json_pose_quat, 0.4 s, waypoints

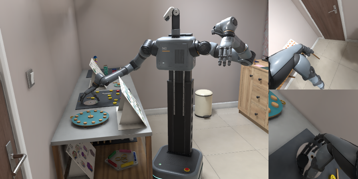R 262 -697 30, -1 -2 -100, 60 -80 1, 96, tips 17 -26 116, 30 119 115, 6 120 117, -19 119 113. L 476 375 451, 0 0 -100, -100 0 0, 96, tips 17 13 122, 29 -106 123, 6 -107 125, -18 -107 121. Base. Camera 1896 460 736, -87 -39 -30, -39 92 -5
{"right": {"position": [0.262, -0.697, 0.030], "rotation": [0.007, 0.948, 0.317, -0.010], "gripper": 0.096, "thumb": [0.017, -0.026, 0.116], "index": [0.030, 0.119, 0.115], "middle": [0.006, 0.120, 0.117], "ring": [-0.019, 0.119, 0.113]}, "left": {"position": [0.476, 0.375, 0.451], "rotation": [0.000, 0.707, -0.707, 0.000], "gripper": 0.096, "thumb": [0.017, 0.013, 0.122], "index": [0.029, -0.106, 0.123], "middle": [0.006, -0.107, 0.125], "ring": [-0.018, -0.107, 0.121]}, "base": [0.000, 0.000, 0.000]}

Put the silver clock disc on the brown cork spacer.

{"right": {"position": [0.258, -0.696, 0.031], "rotation": [0.006, 0.948, 0.317, -0.010], "index": [0.031, 0.119, 0.115]}}
